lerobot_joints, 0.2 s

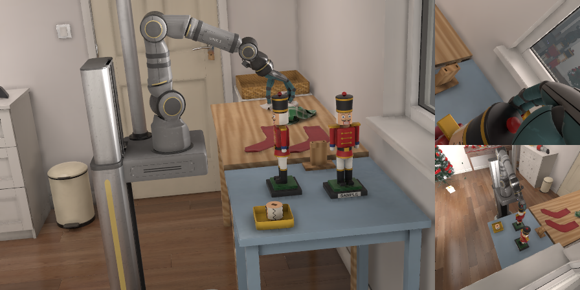R joints -20 -11 -24 124 8 30 -20, 444 2 340, -1 0 -100, 99 17 -1, 61, tips 12 2 105, 17 76 105, 4 76 105. Torso joints 580. Base. Camera 138 -1852 822, 4 95 -32, 99 -7 -8
{"j1.pos": -20.0, "j2.pos": -11.0, "j3.pos": -23.6, "j4.pos": 124.3, "j5.pos": 8.4, "j6.pos": 30.4, "j7.pos": -20.4, "grip.pos": 76, "thumb_x.pos": 12.4, "thumb_y.pos": 2.3, "thumb_z.pos": 104.5, "index_x.pos": 17.5, "index_y.pos": 75.8, "index_z.pos": 105.4, "middle_x.pos": 3.6, "middle_y.pos": 76.3, "middle_z.pos": 105.5, "t1.pos": 580.3, "forward.pos": 0.0, "left.pos": 0.0, "turn_left.pos": 0.0}

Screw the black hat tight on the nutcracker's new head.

{"j1.pos": -28.4, "j2.pos": -4.1, "j3.pos": -40.3, "j4.pos": 117.3, "j5.pos": 35.3, "j6.pos": 46.1, "j7.pos": -70.0, "grip.pos": 75, "thumb_x.pos": 12.4, "thumb_y.pos": 2.7, "thumb_z.pos": 104.5, "index_x.pos": 17.4, "index_y.pos": 75.8, "index_z.pos": 105.4, "middle_x.pos": 3.6, "middle_y.pos": 76.8, "middle_z.pos": 105.5, "t1.pos": 580.3, "forward.pos": 0.0, "left.pos": 0.0, "turn_left.pos": 0.0}
